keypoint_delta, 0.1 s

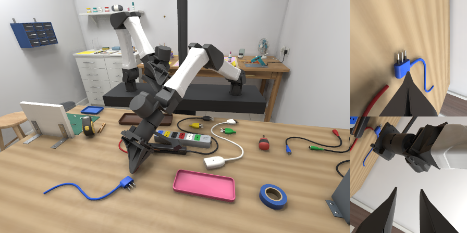R -74 238 656, -27 8 -96, 45 -87 -20, 34. L -138 387 366, -54 58 -61, -32 -81 -48, 0. Camera 1227, -2 50 87, 100 4 0

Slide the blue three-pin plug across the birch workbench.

R500498500501500499500499500 L499497499498496498497496497
